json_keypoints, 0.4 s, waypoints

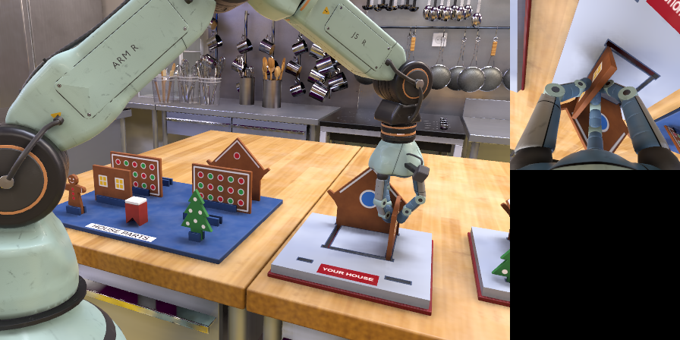R 421 -421 91, 8 -4 -100, -2 100 -4, 4, tips 0 -14 147, 5 5 146, -8 5 145. Base. Camera -362 -467 385, 88 37 -28, 40 -92 3
{"arm": {"points": [411.2, -415.9, 210.4, 421.5, -433.1, 91.5, 421.1, -408.8, 90.4], "thumb": [0.0, -14.5, 146.7], "index": [4.9, 4.8, 146.0], "middle": [-7.5, 5.1, 144.5]}, "base": [0.0, 0.0, 0.000]}

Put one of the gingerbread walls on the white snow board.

{"arm": {"points": [416.1, -415.2, 202.7, 423.4, -430.3, 83.5, 423.1, -410.4, 82.6], "thumb": [0.0, -4.9, 142.3], "index": [-3.9, -2.2, 140.2], "middle": [-0.8, 0.4, 140.6]}, "base": [-0.1, 0.1, 0.000]}
